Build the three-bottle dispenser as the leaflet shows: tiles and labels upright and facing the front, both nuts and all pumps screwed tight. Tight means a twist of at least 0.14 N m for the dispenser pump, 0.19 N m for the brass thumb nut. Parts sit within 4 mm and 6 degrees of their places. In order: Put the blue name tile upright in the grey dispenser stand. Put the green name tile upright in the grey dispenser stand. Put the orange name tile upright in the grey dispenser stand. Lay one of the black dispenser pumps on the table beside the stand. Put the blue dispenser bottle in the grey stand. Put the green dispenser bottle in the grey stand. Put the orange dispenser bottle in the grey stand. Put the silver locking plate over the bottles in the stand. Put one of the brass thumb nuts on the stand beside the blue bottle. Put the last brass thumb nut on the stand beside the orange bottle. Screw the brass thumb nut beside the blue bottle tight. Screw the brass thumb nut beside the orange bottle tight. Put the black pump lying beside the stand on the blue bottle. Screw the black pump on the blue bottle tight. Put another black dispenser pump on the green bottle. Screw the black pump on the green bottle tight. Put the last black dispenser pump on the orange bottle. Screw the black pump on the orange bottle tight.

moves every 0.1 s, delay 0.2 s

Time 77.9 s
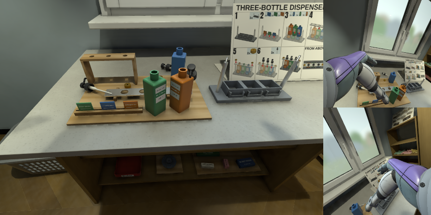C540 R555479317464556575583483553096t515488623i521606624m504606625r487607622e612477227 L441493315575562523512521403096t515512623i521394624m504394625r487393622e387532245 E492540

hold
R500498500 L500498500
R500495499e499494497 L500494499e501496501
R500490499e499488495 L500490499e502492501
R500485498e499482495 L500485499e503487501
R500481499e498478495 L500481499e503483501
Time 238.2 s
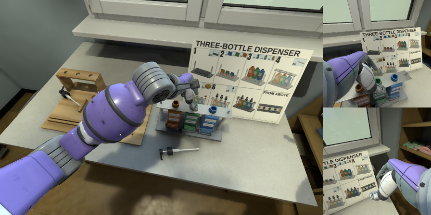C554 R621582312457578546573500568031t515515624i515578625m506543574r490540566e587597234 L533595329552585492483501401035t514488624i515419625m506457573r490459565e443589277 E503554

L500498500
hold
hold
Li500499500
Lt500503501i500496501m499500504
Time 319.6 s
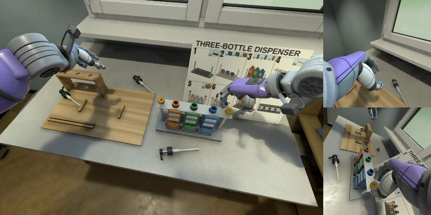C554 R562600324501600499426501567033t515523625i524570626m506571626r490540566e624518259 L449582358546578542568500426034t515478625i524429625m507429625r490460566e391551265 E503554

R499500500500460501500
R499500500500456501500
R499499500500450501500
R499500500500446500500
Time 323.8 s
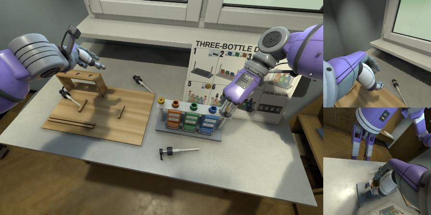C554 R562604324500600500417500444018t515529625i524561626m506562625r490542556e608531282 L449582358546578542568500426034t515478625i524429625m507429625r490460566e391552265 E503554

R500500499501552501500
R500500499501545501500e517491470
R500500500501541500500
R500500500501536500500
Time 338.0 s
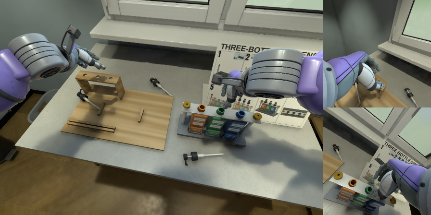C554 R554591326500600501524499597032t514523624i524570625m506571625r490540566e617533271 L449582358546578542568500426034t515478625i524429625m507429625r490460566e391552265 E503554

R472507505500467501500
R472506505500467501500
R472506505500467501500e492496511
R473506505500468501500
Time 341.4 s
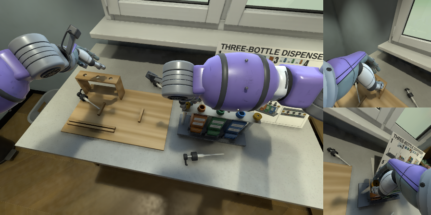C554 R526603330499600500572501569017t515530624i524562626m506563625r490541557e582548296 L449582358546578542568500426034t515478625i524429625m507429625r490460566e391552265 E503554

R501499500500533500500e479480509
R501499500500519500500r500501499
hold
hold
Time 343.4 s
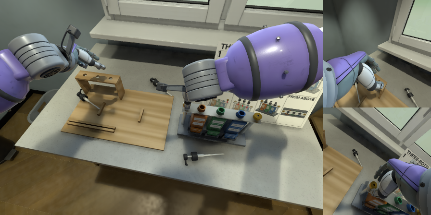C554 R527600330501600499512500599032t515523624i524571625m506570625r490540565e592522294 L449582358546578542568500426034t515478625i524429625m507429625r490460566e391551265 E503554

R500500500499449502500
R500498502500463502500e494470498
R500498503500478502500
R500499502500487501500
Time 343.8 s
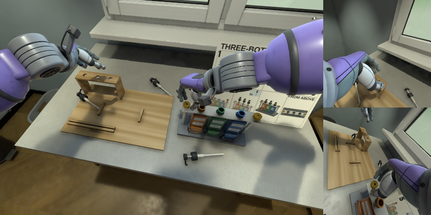C554 R527600329501600499437502578032t515523624i524571625m506570625r490540566e602514286 L449582358546578542568500426034t515478625i524429625m507429625r490460566e391551265 E503554

R500501500499489500500e483481505
R500500501500489500500e480478506
R501499502500490500500
R500498502501489500500e505507499
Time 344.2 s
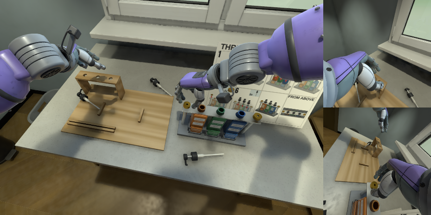C554 R527600330500600499419501558032t515523624i524571625m506570625r490540566e596504288 L449582358546578542568500426034t515478625i524429625m507429625r490460566e391551265 E503554

R500502499500488500500
R500500499500488500500
R500499500500487500500
R500501500500477500500e512535498
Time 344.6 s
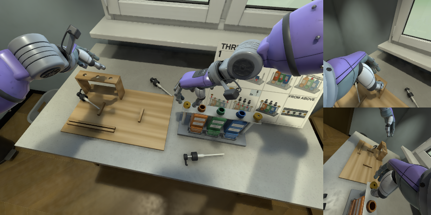C554 R527599330500600500410500544032t515523624i524571625m506570625r490540566e597505288 L449582357546578542568500426034t515478625i524429625m507429625r490460566e391551265 E503554

R500501500500466500500
R501500500500459501500
R501500500500452501500e480526517
R500500500500446500500
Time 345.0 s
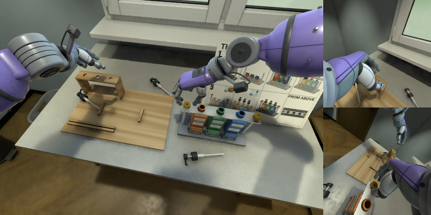C554 R527600330501600500401501513032t515523624i524571625m506570625r490540566e602520287 L449582358546578542568500426034t515478625i524429625m507429625r490460566e391551265 E503554

R498500500500444500500e457512526
R499501500500443500500
R500500501501443499500e449504523
R500501500501443499500
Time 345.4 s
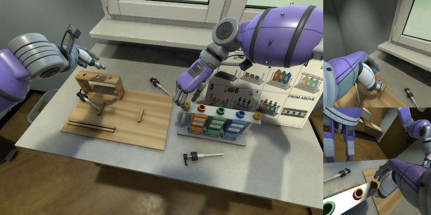C554 R527600330499600500419499442032t515523624i524571625m506570625r490540566e590530295 L449582358546578542568500426034t515478625i524429625m507429625r490460566e391552265 E503554

R500500501501443499500e453497514
R500501500501443498500
R500500501502443498500e465491507
R501501501501447498500
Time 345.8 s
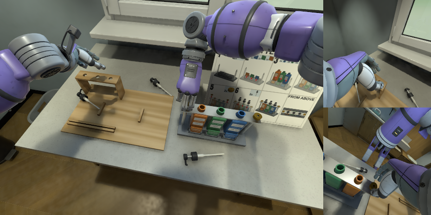C554 R527600330498600499487499401032t515523624i524571625m506570625r490540566e571531303 L449582358546578542568500426034t515478625i524429625m507429625r490460566e391552265 E503554

R501504501501456499500
R500508501501467499500
R500508501501483499500
R500506501501494499500
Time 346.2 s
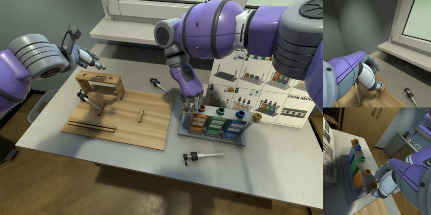C554 R527601330499600499559500419032t515523624i524571625m506570625r490540566e561529305 L449582358546578542568500426034t515478625i524429625m507429625r490460566e391552265 E503554

R501503501
Re499497501
R500500500
hold
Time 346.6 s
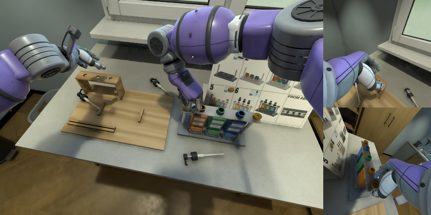C554 R527603330500600499570500429032t515523624i524571625m506570625r490540566e559530305 L449582358546578542568500426034t515478625i524429625m507429625r490460566e391552265 E503554

Rt500504500i500496500m500496500
Rt500505500i500495500m500495500
Ri500495500
Rt500504500i500495500m500495500
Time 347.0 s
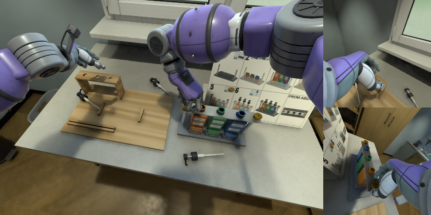C554 R527603330500600500570500429030t515524624i524570625m506569625r490540566e559528305 L449581358546578542568500426034t515478625i524429625m507429625r490460566e391551265 E503554

Rt500499500i500495500m500495500
Ri500494500m500495500
Ri499499500m500498500
Rt500507499i499497499m500499499r500500499
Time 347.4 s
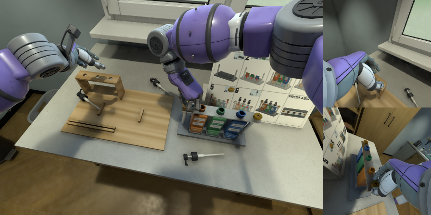C554 R527603330500600500570500429021t515527625i524564626m506563625r490540566e559529305 L449582358546578542568500426034t515478625i524429625m507429625r490460566e391551265 E503554

Rt501513497i499495498m500497498r500500497
Rt501516496i499493497m500494497
R500500500500504500500r500500497
R500500500500515500500i498492497m499493497r500500497
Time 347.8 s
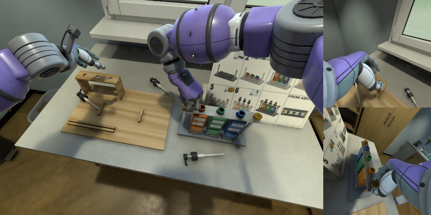C554 R527603330500600500570500429018t515528624i524562626m506562625r490540564e559529305 L449582358546578542568500426034t515478625i524429625m507429625r490460566e391551265 E503554

R500500500500529500500r500500497
R500500500500542500500i499492498r500500497e512507498
R500500500500551500500
R500500500500555500500m500494498r500501497e530505494
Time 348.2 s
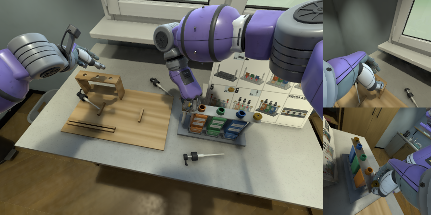C554 R527603330500600500546500411017t514529624i524562625m506561624r490540560e560531304 L449582358546578542568500426034t515478625i524429625m507429625r490460566e391551265 E503554

R501500500500556501500
R501500500500555501500e545500487
R501500500500557500500t503514496r500501499
R501500500500556500500e549495479
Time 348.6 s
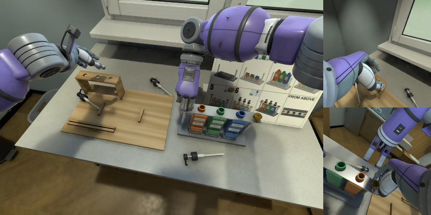C554 R527603330500600500467500406017t514529624i525562625m506561625r490541557e572533302 L449582358546578542568500426034t515478625i524429625m507429625r490460566e391551265 E503554

R501500500500556501500
R501500500501556501500t504514497r500501499e544487474
R501500499501553501500
R501500499501545501500e523478483
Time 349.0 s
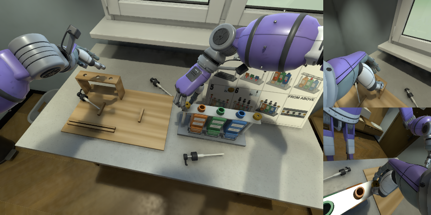C554 R527603330501600500408500460017t514529624i525562625m506561625r490542557e592532294 L449582358546578542568500426034t515478625i524429625m507429625r490460566e391552265 E503554

R501501499500539500500
R501501499500534500500e498462498
R501500499501525500500t503513496i497491497
R500500499501517500500
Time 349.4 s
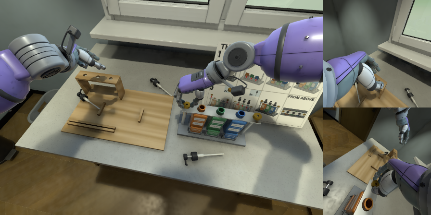C554 R527603331501600500403500523017t515530624i525562626m506561625r490543556e602522288 L449582358546578542568500426034t515478625i524429625m507429625r490460566e391552265 E503554

R500501499500512500500
R501501498499510500500e486480504
R501500498499510500500
R500501498500511500500
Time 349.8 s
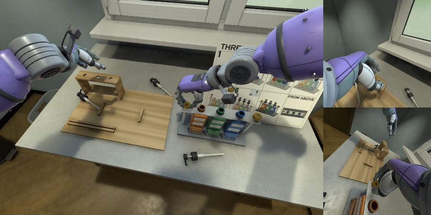C554 R527603330500600501412500547017t515529624i523563625m506561625r490543556e596507289 L449582358546578542568500426034t515478625i524429625m507429625r490460566e391552265 E503554

R500501498500512500500
R501500499500512500500
R501500499500511499500
R501501499500514499500
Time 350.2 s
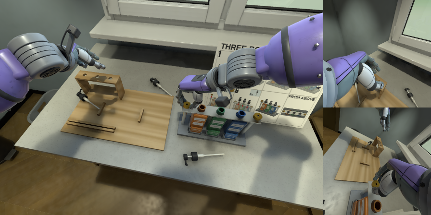C554 R526603330499600500421499561017t514530624i523563625m505561625r490543556e599510288 L449582357546578542568500426034t515478625i524429625m507429625r490460566e391551265 E503554

R501501498500528499500
R501501498500544500500e501531502
R501501499501554500500
R500501499501556500500e475522520
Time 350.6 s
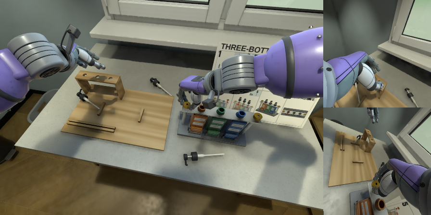C554 R527603330501600500444500583017t515530624i523563626m505562625r490543556e604519286 L449582358546578542568500426034t515478625i524429625m507429625r490460566e391551265 E503554

R500500499500557499500
R500500499500556499500e458516525
R500501499500557499500
R500501499500556499500e457516518
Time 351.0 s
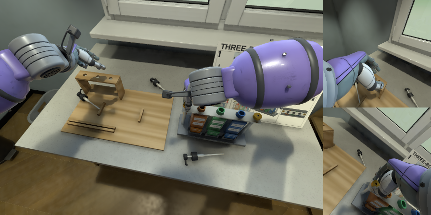C554 R527603330500600500522500597017t515530624i523563626m506561625r490543556e595530293 L449582358546578542568500426034t515478625i524429625m507429625r490460566e391552265 E503554

R500501499499556499500e456502517
R500501499499555499500e456486515
R500500499499547499500e463481511
R500500499499536499500
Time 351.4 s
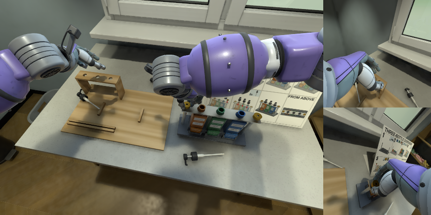C554 R527603330499600500587500550017t515529624i523563625m506560625r490543556e576534301 L449582358546578542568500426034t515478625i524429625m507429625r490460566e391551265 E503554

R500500499499521499500e488499502
R500500500499507500500
R500500500t501512497i499491498m501496499
R500500499500500500500t501509498i499492498m501497499
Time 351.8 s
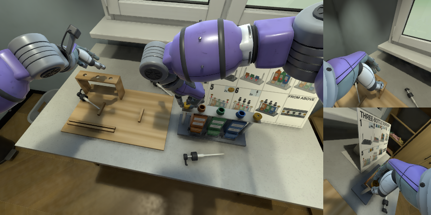C554 R527603330500600500600500508017t516529624i523563625m506560625r490543556e566530304 L449582358546578542568500426034t515478625i524429625m507429625r490460566e391552265 E503554

hold
Rt500510498
R500500500t500508498i499494498m500498499
Rt500503499i500498499m500499499
R500500500500498500500t500499500i500501500m500501500
Rt500499500i500501500m500501500
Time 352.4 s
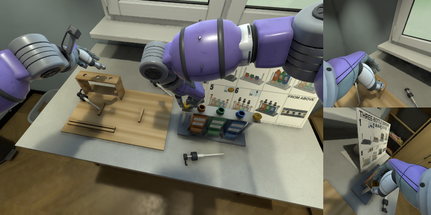C554 R527603330500600500600500508018t516529624i524563626m507561625r490543556e566530304 L449582358546578542568500426034t515478625i524429625m507429625r490460566e391552265 E503554

R500499500500496500500t500498500i500502500m500502500
R500495501500489500500t500498500i500502500m500503500
R500491501500479500500t500495500i500506500m500506500r500500501
R500492501500464500500t500496500m500507500r500498505e518482496
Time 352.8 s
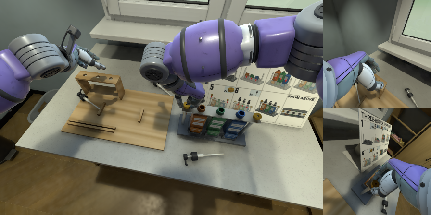C554 R527603330500600500599500513022t516527624i524565626m507563625r490543556e566530304 L449582358546578542568500426034t515478625i524429625m507429625r490460566e391552265 E503554

R500495500500451501500t500498500r500497506e526479493
R500498499500446501500r500498507e532480490
R500499499500445500500r500499505
R500500500500445500500r500500504e541486482
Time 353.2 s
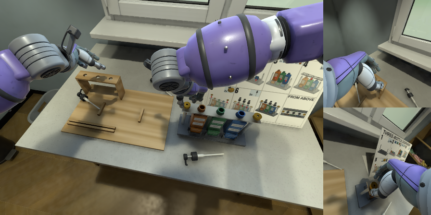C554 R527600331500600500575500566032t516523624i524570626m507570625r490540561e573523302 L449582358546578542568500426034t515478625i524429625m507429625r490460566e391551265 E503554

R500500500500444501500
R500500500499443501500
R501500500499443501500
R501500500500444501500
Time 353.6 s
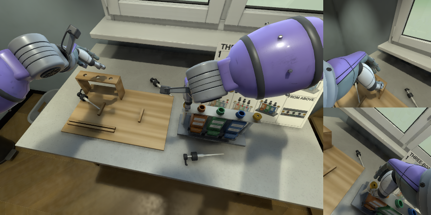C554 R526600330501600500503500600032t516523624i524571626m507570625r490540566e589517295 L449582358546578542568500426034t515478625i524429625m507429625r490460566e391552265 E503554

R500500500500446501500
R500499501500462502500
R500498503500479502500
R500499502500487501500
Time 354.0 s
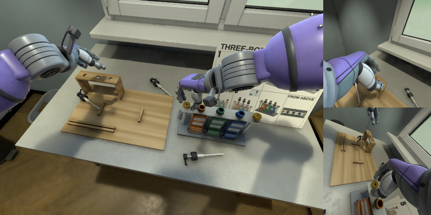C554 R526600330501600500431501572032t516523624i524571626m507571625r490540566e600511287 L449582358546578542568500426034t515478625i524429625m507429625r490460566e391552265 E503554

R501500501499489500500e482481505
R501500501500489500500e489489503
R500500502500490500500
R499499501500489500500e510513498
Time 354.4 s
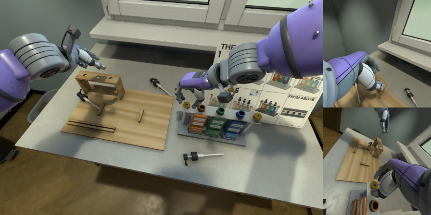C554 R527600330500600499417501556032t516523624i524571626m507571625r490540566e594501288 L449582358546578542568500426034t515478625i524429625m507429625r490460566e391551265 E503554

R499501499500488500500
R500500499500488500500
R501500500500486500500e520536494
R500500500500476500500e519549494
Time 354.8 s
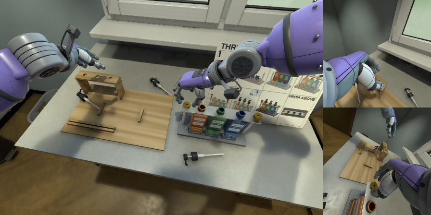C554 R526600330500600500409500542032t516523624i524571626m507571625r490540566e597506288 L449581357546578542568500426034t515478625i524429625m507429625r490460566e391551265 E503554

R501501501500466500500e508554499
R502501500500458500500
R500499501500451501500
R499500500500445501500
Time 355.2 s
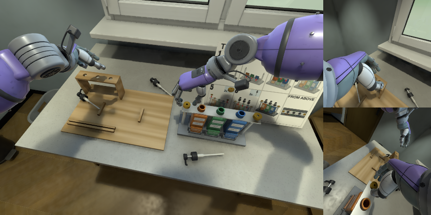C554 R527600330501600500400501504032t516523624i524571626m507571625r490540566e603525287 L449582358546578542568500426034t515478625i524429625m507429625r490460566e391552265 E503554

R498500500500444500500e456509527
R499500500500443499500
R499500500500442499500e447500524
R499500500500444499500e450494519
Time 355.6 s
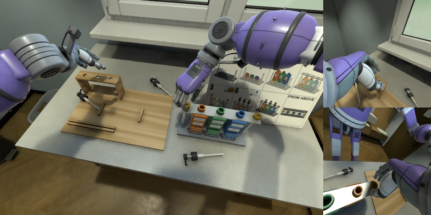C554 R527600330499600500426499432032t516523624i524571626m507571625r490540566e591534295 L449582358546578542568500426034t515478625i524429625m507429625r490460566e391552265 E503554

R499500501501443499500
R500500501501443499500e459492510
R500500501501444499500
R500501501502448499500
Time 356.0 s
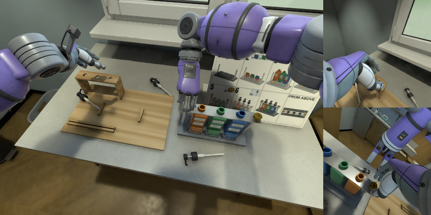C554 R526600330498600499500499400032t516523624i524571626m507571625r490540566e571533303 L449582358546578542568500426034t515478625i524429625m507429625r490460566e391551265 E503554

R500505501502457499500e486492502
R501507502502470498500
R500508501501484499500
R500506500
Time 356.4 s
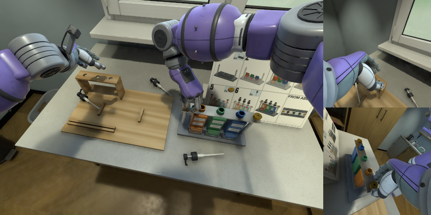C554 R527601330499600499564500423032t516523624i524571626m507571625r490540566e561531304 L449582358546578542568500426034t515478625i524429625m507429625r490460566e391552265 E503554

hold
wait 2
Rt499505500i500494500m500496500
Ri500493500
Rt500505500i500493499m500495500
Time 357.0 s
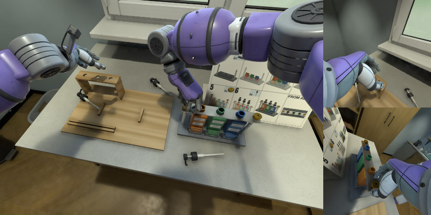C554 R527603330500600500570500428032t516523624i524571626m507571625r490540566e560531305 L449582358546578542568500426034t515478625i524429625m507429625r490460566e391552265 E503554

Rt500505500i500493499m500495500
Rt500500499i500494500m500495500
Ri499500500m500495500
R500500500500504500500m500495500
